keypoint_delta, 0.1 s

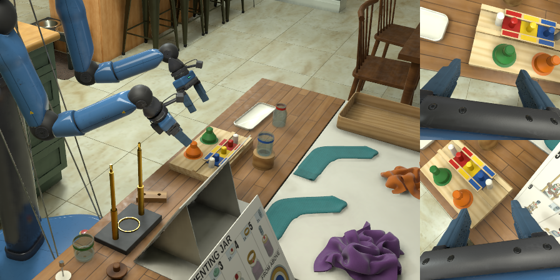R -51 947 1536, 57 77 27, 43 0 -90, 68. L -1 987 1843, 54 80 -27, -45 0 -89, 94. Base. Camera 1133, 2 53 85, 100 -4 0

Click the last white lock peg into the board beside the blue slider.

R484490491488500524510501478 L500500500500500500500500500 B500500500
